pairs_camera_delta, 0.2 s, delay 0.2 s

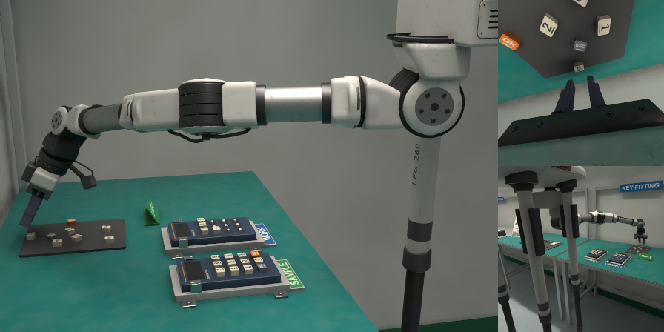R -465 109 1302, -47 87 18, 13 27 -95, 24. Base. Camera 508, 0 -96 -27

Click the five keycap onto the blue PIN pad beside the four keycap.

position x=+0 y=+11 z=+2 rotation rx=-0.1 ry=+0.1 rz=+0.0 | base forward=+0 left=+0 turn_left=+0.0
